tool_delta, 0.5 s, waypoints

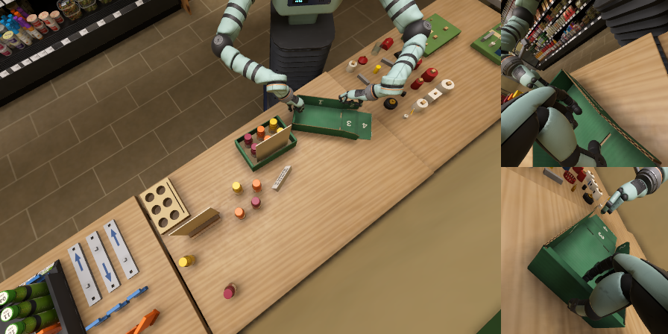R 144 906 578, -5 100 2, 97 5 -22, 14, tips 14 26 104, 15 67 106, 6 38 54. L 383 885 587, 0 100 1, 96 0 -28, 29, tips 13 -11 91, 13 -68 91, 5 -36 63. Base. Camera 956, -6 95 32, 100 6 0

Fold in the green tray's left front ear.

R503509462496500500525t499480499i498511499m500499508 L515495528500499501501t500500500i500500500m500500500 B500500500
